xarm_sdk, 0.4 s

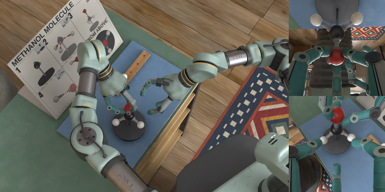R 478 20 161, 19 68 -71, 74 -57 -35, 65, tips 0 -40 147, 35 20 147, -35 20 147. L 503 98 175, -58 -17 -79, 64 -70 -31, 26, tips 0 19 146, 18 -11 146, -20 -11 145. Base. Camera 35 392 1444, 34 -26 -91, -56 -83 3
right.set_servo_cartesian([477.5, 20.0, 161.1, -153.5, -37.6, 35.4])
right.set_gripper_position(389)
right.move_thumb(0.0, -40.2, 146.7)
right.move_index(35.1, 20.2, 147.0)
right.move_middle(-35.3, 20.3, 146.6)
left.set_servo_cartesian([502.9, 97.9, 175.2, -158.4, 31.4, 53.8])
left.set_gripper_position(157)
left.move_thumb(0.0, 19.5, 145.6)
left.move_index(17.9, -10.9, 145.8)
left.move_middle(-19.9, -11.4, 145.2)
base.move(0.0, 0.0, 0.0)

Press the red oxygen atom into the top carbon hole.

right.set_servo_cartesian([477.5, 19.9, 161.3, -153.6, -37.6, 35.4])
right.set_gripper_position(388)
right.move_thumb(0.0, -40.3, 146.7)
right.move_index(35.1, 20.1, 147.1)
right.move_middle(-35.6, 20.3, 146.6)
left.set_servo_cartesian([503.2, 97.9, 177.7, -158.9, 31.2, 54.1])
left.set_gripper_position(68)
left.move_thumb(0.0, 3.5, 138.1)
left.move_index(-3.4, 4.8, 132.6)
left.move_middle(2.6, 1.4, 132.4)
base.move(0.1, 0.1, 0.0)
